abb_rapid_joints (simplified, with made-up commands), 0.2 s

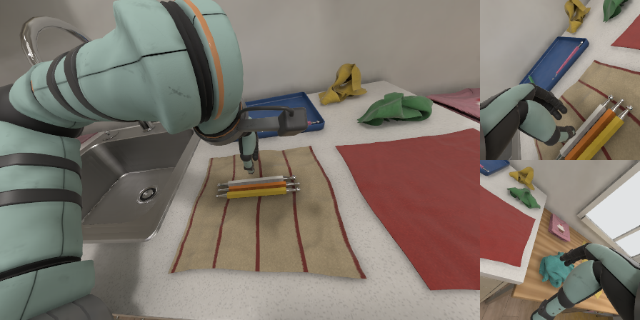R joints 104 104 -22 115 155 -134 95, 437 -325 1085, 0 0 -100, 100 0 0, 81, tips 13 -10 103, 18 89 104, 3 90 105. L joints 140 80 -78 133 135 -125 146, 468 177 964, 0 0 -100, -93 -37 0, 21, tips 12 -22 104, 18 -57 105, 3 -56 105. Torso joints 68. Base. Head 32 20. Camera 282 48 1158, 60 50 -63, 49 -85 -21
T_ROB_R: MoveAbsJ [103.7,104.0,-21.7,114.5,154.5,-134.2,94.8], v10, fine, tool0;
T_ROB_R: g_MoveTo 80.6;
T_ROB_R: Set_thumb [12.6,-10.3,103.3];
T_ROB_R: Set_index [17.8,89.0,104.3];
T_ROB_R: Set_middle [3.4,89.6,105.3];
T_ROB_L: MoveAbsJ [140.2,80.3,-77.6,133.4,135.5,-124.6,145.8], v10, fine, tool0;
T_ROB_L: g_MoveTo 21.5;
T_ROB_L: Set_thumb [12.5,-22.3,104.2];
T_ROB_L: Set_index [17.8,-56.6,105.2];
T_ROB_L: Set_middle [3.4,-56.1,105.2];
Set_torso [68.3];
Set_base [0.0,0.0,0.0];
Set_head [31.9,20.1];

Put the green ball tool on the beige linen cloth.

T_ROB_L: MoveAbsJ [132.8,84.2,-71.8,129.9,129.2,-120.0,130.1], v200, fine, tool0;
T_ROB_L: g_MoveTo 21.7;
T_ROB_L: Set_thumb [12.7,-22.6,104.2];
T_ROB_L: Set_index [17.8,-55.9,105.1];
T_ROB_L: Set_middle [3.4,-55.5,104.8];
Set_base [0.0,-0.1,0.0];
Set_head [31.8,20.2];
